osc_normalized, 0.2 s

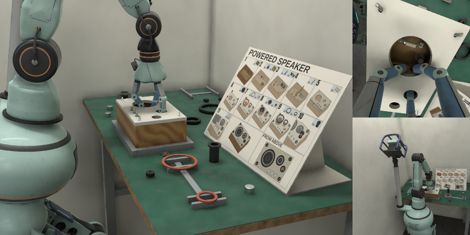R 274 -48 88, 2 3 -100, 97 -25 2, 43, tips 0 -20 148, 14 5 144, -48 25 148. Base. Camera -87 -1248 481, 33 89 -32, 94 -34 0

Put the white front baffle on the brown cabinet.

[-0.004, 0.007, 0.005, 0.000, 0.000, 0.000, 0.35, 0.000, 0.000, 0.000, 0.000, 0.000, 0.000, 0.000, 0.000, 0.000, 0.000, 0.000, 0.000]
